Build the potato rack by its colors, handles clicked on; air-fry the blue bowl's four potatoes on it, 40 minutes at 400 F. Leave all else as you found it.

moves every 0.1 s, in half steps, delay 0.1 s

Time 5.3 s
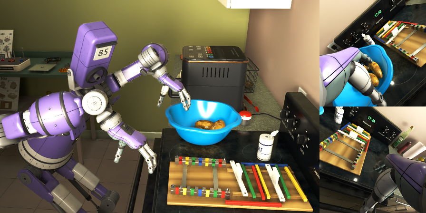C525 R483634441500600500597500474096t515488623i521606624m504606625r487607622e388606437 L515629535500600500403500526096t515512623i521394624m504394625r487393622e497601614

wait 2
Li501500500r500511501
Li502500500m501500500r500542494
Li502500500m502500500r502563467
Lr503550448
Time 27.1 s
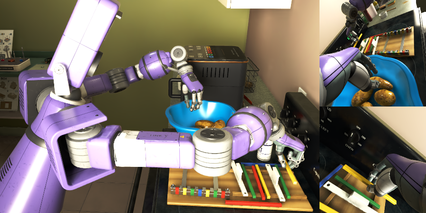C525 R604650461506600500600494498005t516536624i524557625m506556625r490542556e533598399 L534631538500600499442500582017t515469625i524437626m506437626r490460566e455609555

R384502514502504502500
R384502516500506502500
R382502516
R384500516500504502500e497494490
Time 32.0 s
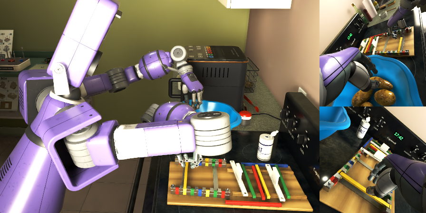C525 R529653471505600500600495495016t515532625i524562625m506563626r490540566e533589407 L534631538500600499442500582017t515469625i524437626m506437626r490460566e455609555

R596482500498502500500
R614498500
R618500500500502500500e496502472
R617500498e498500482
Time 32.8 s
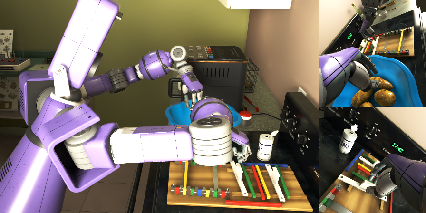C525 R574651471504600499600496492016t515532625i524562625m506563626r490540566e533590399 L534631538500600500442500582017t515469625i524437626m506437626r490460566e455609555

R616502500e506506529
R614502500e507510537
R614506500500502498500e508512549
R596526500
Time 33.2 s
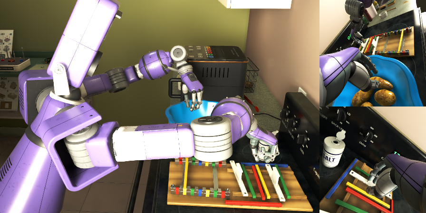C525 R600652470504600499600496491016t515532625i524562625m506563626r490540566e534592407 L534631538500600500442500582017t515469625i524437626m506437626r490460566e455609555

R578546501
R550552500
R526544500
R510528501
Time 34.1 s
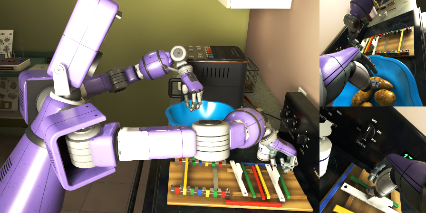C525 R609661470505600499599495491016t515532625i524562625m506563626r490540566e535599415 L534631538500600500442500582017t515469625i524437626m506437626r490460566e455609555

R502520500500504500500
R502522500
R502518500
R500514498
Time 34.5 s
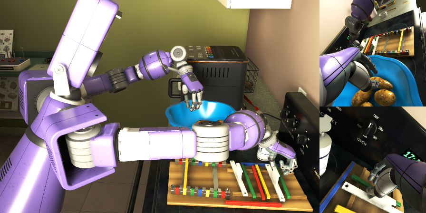C525 R609665470505600499599495489016t515532625i524562625m506563626r490540566e535601416 L534631538500600500442500582017t515469625i524437626m506437626r490460566e455609555

R500510500
R500506500
hold
hold
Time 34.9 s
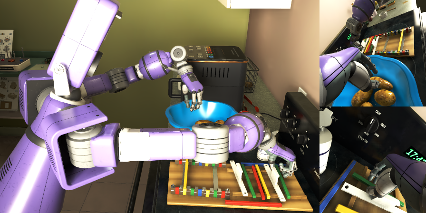C525 R609666470505600499599495489016t515532625i524562625m506563626r490540566e535602416 L534631538500600500442500582017t515469625i524437626m506437626r490460566e455609555

Rt500504500i500498500m500497500
Rt500506500i500495500m500494500
hold
Rt500506500i500495500m500494500
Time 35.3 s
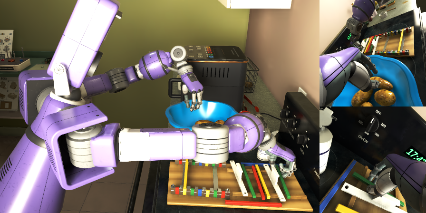C525 R609666470505600499599495489008t515536625i524559626m506558626r490540566e535602416 L534631538500600500442500582017t515469625i524437626m506437626r490460566e455609555

Rt500504499i499499500m500498499
Rt501512496i499496498m500495497r500500498
Rt502519492i498492496m499492495r500500497
Rt502521491i498490496m499490495r500500497
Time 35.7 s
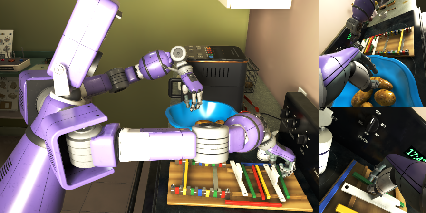C525 R609667470505600499599495489005t516538625i524558625m506558625r490540564e535602416 L534631538500600500442500582017t515469625i524437626m506437626r490460566e455609555

Rm499489495r500500497
Rr500500497
R500496500i498489496r500500497
R500484500r500501497
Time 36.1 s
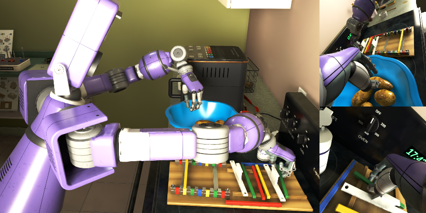C525 R609666470505600499599495489005t516538624i523558625m506557625r490540560e535602416 L534631538500600500442500582017t515469625i524437626m506437626r490460566e455609555

R500464500
R500436500t501520492r500501497
R492420501e497456488
R459434504
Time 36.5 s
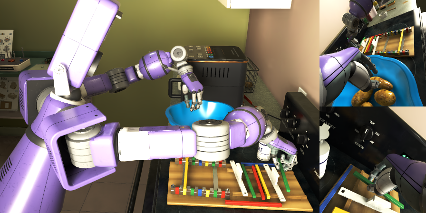C525 R609655470505600500599495489005t515538624i523558625m506557625r490541557e535596414 L534631538500600500442500582017t515469625i524437626m506437626r490460566e455609555

R423460507r500501499
R401484507
R393494509
R387500512e494486471
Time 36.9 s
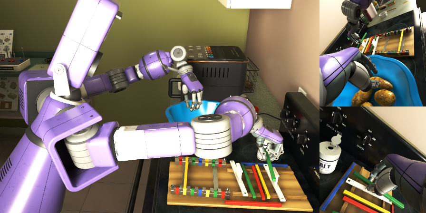C525 R591650472506600499599494489005t515538624i523558625m506557625r490542556e534591406 L534631538500600499442500582017t515469625i524437626m506437626r490460566e455609555

R388502512500502502500e495482486
R387502512
R389504510
R387502512
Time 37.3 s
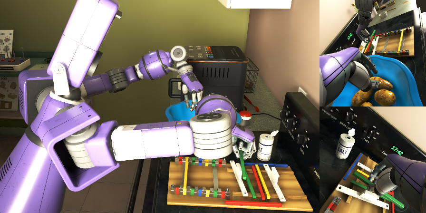C525 R568650474506600499599494489005t515538624i523558625m506557625r490542556e533589403 L534631538500600499442500582017t515469625i524437626m506437626r490460566e455609555

R390500512
R387502512500502502500e502488526
R388504512e503486536
R401514511
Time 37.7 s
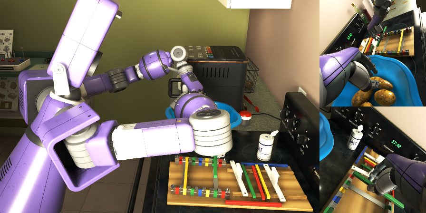C525 R545650476506600500599494488005t515538624i523558625m506557625r490542556e533587408 L534631538500600500442500582017t515469625i524437626m506437626r490460566e455609555

R421528509
R453536506
R482538502
R496526500
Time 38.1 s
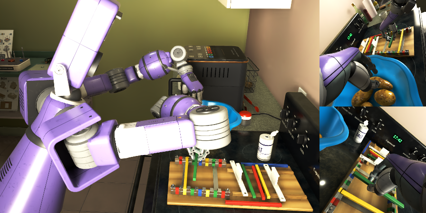C525 R535656478505600499599494488005t515538624i523558625m506557625r490542556e534590414 L534631538500600500442500582017t515469625i524437626m506437626r490460566e455609555

R500510500
hold
hold
R498506502500498500500
R494514501498496500500
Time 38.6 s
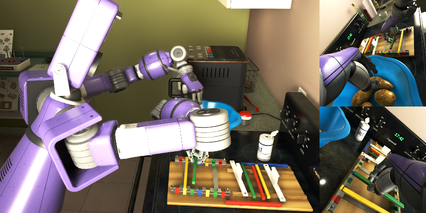C525 R535657478505600499599495488005t515538624i523558625m506557625r490542556e534591414 L534631538500600500442500582017t515469625i524437626m506437626r490460566e455609555

R492518501498496500500
R492518501498496500500
R494516501498496502500t500519493i499490497r500501500
R496516500
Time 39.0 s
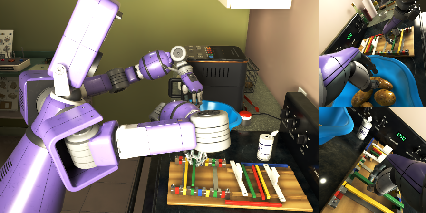C525 R533661478505600498599495491005t515538624i523558625m506557625r490542556e534593416 L534631538500600500442500582017t515469625i524437626m506437626r490460566e455609555

R500516500
R500514500t501515495i499493498m500492497
R500514500t501505498i499498499m500497499e499500506
R502514498t500499500i500501500m500501500
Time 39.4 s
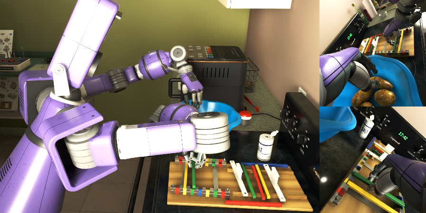C525 R533663478505600498599495491005t515537624i524557625m507557626r490543556e534593416 L534631538500600500442500582017t515469625i524437626m506437626r490460566e455609555

Rt500499500i500502500
Rt500498500i500502500m500502500
Rt500498500i500502500m500502500
Rt500496500i500504500m500504500
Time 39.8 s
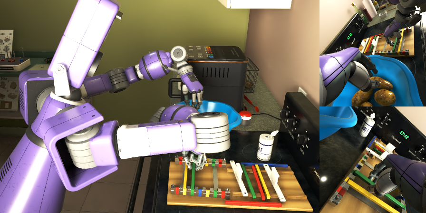C525 R533664478505600498600495491009t515535624i524560625m506559626r490543556e535594416 L534631538500600499442500582017t515469625i524437626m506437626r490460566e455609555

Rt500495500i500503500
Ri500501500
Rt500495501
Rt500495501
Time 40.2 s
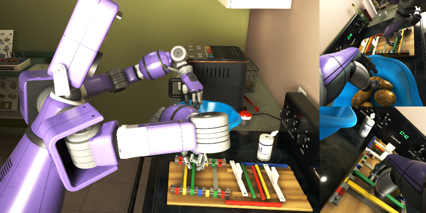C525 R533664478505600498600495491014t515534624i524563625m506563626r490543556e535594416 L534631538500600500442500582017t515469625i524437626m506437626r490460566e455609555

R500498500t501495501
hold
R500496500t500495501
R500494502t500496501
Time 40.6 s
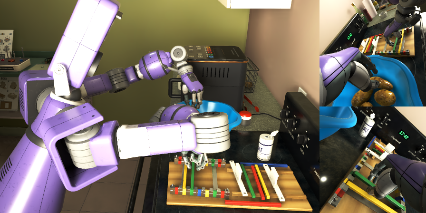C525 R533664478505600498600495491016t515531624i524562625m506563626r490543556e535593416 L534631538500600500442500582017t515469625i524437626m506437626r490460566e455609555

hold
R500498500
Rt500498500
Rt500499500
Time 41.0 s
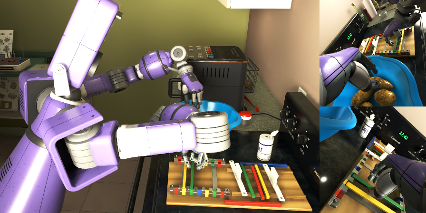C525 R533663478505600498600495491018t515530625i524562625m506563626r490543556e534593416 L534631538500600500442500582017t515469625i524437626m506437626r490460566e455609555

R500498500
R500482500
R502464498t500501500
R515444493r500499502
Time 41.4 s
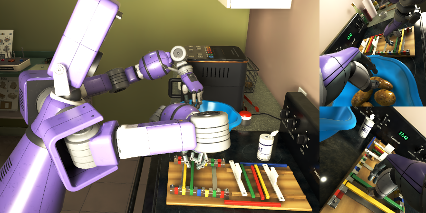C525 R533661478505600498600495491018t515529625i524562625m506563626r490543556e534592415 L534631538500600500442500582017t515469625i524437626m506437626r490460566e455609555

R534436483500498500500r500499505
R565456468500496500500t500501500r500499505e492476433
R592480456502494498500r500499505
R605498451r500499505
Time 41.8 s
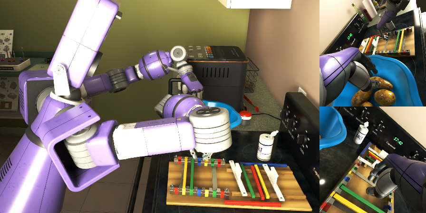C525 R543651473505600498600495493017t515531624i524562625m506563626r490542561e533587402 L534631538500600499442500582017t515469625i524437626m506437626r490460566e455609555

R605502449502496500500r500498504
R605500449500494500500e484512432
R603504449500494498500e484510448
R592522460502496498500e491514469
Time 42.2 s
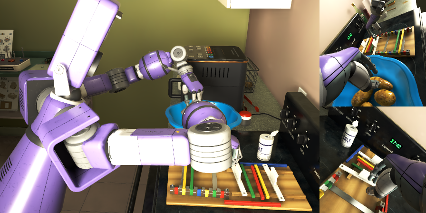C525 R564651463504600499600496497017t515531624i524562625m506563626r490540566e530590389 L534631538500600500442500582017t515469625i524437626m506437626r490460566e455609555

R577544471
R547550486
R524544496
R508526501
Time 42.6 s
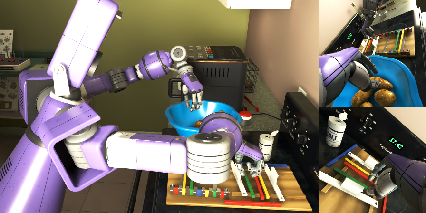C525 R578659458505600500600495498017t515531624i524562625m506563626r490540566e530595387 L534631538500600500442500582017t515469625i524437626m506437626r490460566e455609555

hold
hold
R500500502
R500502502
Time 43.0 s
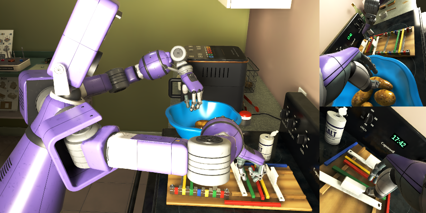C525 R578661458505600500600495498017t515531624i524562625m506563626r490540566e530595388 L534631538500600500442500582017t515469625i524437626m506437626r490460566e455609555

R498510502
R496518502
R496520502
R500518502
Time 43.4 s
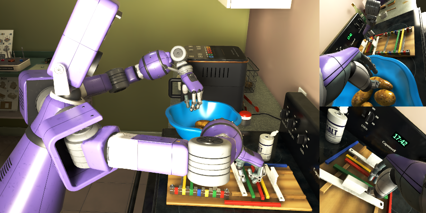C525 R578664458505600500600495498017t515531624i524562625m506563626r490540566e530596388 L534631538500600500442500582017t515469625i524437626m506437626r490460566e455609555

R500514502
R500516500
hold
hold
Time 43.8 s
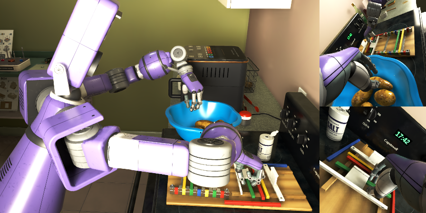C525 R578666458505600500600495498016t515531624i524562625m506563626r490540566e530597389 L534631538500600500442500582017t515469625i524437626m506437626r490460566e455609555

Rt500503500i500497500m500497500
Rt500505500i500495500m500494500
Rt500505500i500494500
Rt500505500i500494500m500494500
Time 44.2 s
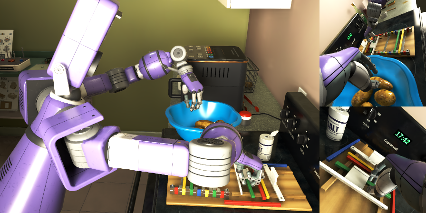C525 R578666458505600500600495498008t515535625i524558626m506558626r490540566e530597389 L534631538500600500442500582017t515469625i524437626m506437626r490460566e455609555

Rt500501499i500499499m500499499
Rt501507497i499497498m500497498
Rt501513496i498495498m499495497r500500497
Rt501515495i498493498m499493497
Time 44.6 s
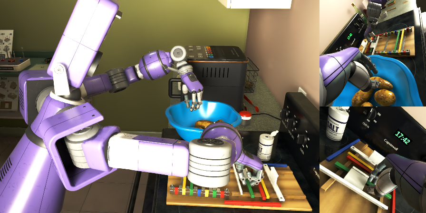C525 R578666458505600500600495498006t515536624i524557625m506557625r490540565e530597389 L534631538500600500442500582017t515469625i524437626m506437626r490460566e455609555

Rr500500497
Rr500500497
R500498500
R500486500r500500497
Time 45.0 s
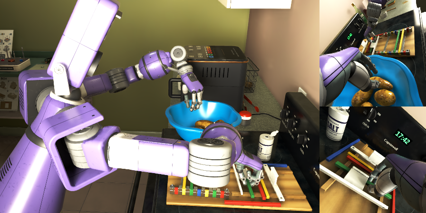C525 R578666458505600500600495498005t515537624i523557626m506557625r490540561e530597389 L534631538500600500442500582017t515469625i524437626m506437626r490460566e455609555

R500466500
R500438500r500501497e495474492
R494422501e493462491
R463432507500504500500
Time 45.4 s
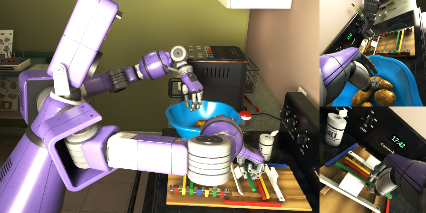C525 R578656458505600500600495498005t515537624i523557626m506557625r490541558e529593387 L534631538500600499442500582017t515469625i524437626m506437626r490460566e455609555

R431456512500508500500r500501499
R404482516498510500500
R400496519500510500500
R408514518500510502500r500501499
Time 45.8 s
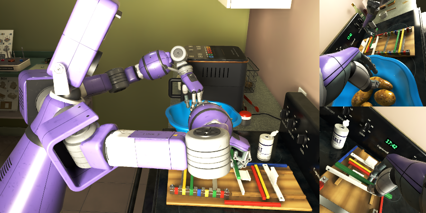C525 R561650461506600500600494492005t515537624i523557626m506557625r490542557e529590389 L534631538500600499442500582017t515469625i524437626m506437626r490460566e455609555

R427530514500508502500e511498531
R457538508e508506527
R482538502
R498522500
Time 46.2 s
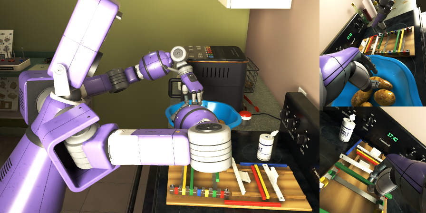C525 R551656463506600500599494488005t515537624i523557626m506557625r490543556e531591393 L534631538500600499442500582017t515469625i524437626m506437626r490460566e455609555

R500510500
hold
hold
R496508500502500500500
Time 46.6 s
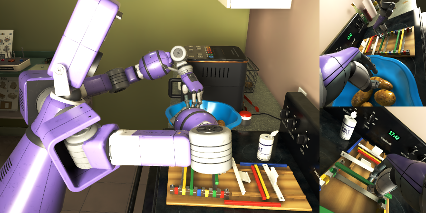C525 R551657463505600500599495489005t515537624i523557626m506557625r490543556e531592393 L534631538500600500442500582017t515469625i524437626m506437626r490460566e455609555

R494516499504500500500
R492520497506498499500
R492520499506498499500
R496518500
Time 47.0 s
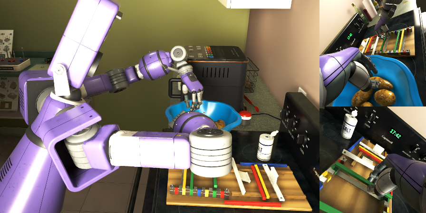C525 R549661463506600503599495489005t515537624i523557626m506557625r490543556e531594392 L534631538500600500442500582017t515469625i524437626m506437626r490460566e455609555

R498516500502498500500
R500516500
R500516500t501510497i499494498m500495498
R500510500t500503499i500498499m500498499
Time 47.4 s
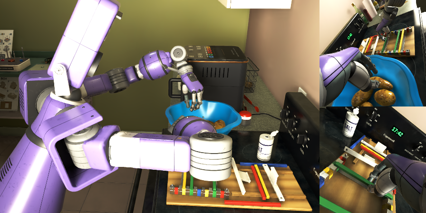C525 R549664463506600504599495490006t515537624i523557626m506557625r490543556e531596392 L534631538500600500442500582017t515469625i524437626m506437626r490460566e455609555

Rt500499500i500501500m500501500
Rt500499500i500502500
Rt500499500i500502500m500502500
Rt500498500i500502500m500503500
Rt500497500i500503500m500503500
